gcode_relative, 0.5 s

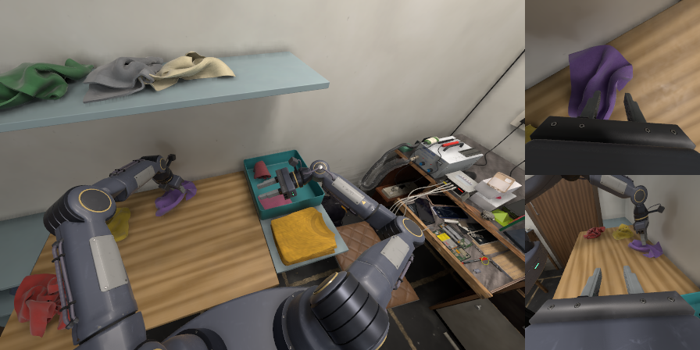R 477 -143 1004, 10 95 -31, 99 -10 0, 40. L 701 203 867, 24 -9 -97, -54 -84 -5, 43. Base. Camera 50 -23 1572, 65 -19 -73, -28 -96 0

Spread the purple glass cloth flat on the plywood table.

T2 G91 G1 X12.8 Y-5.1 Z-51.8 A0.0 B0.0 C0.0 S39.6
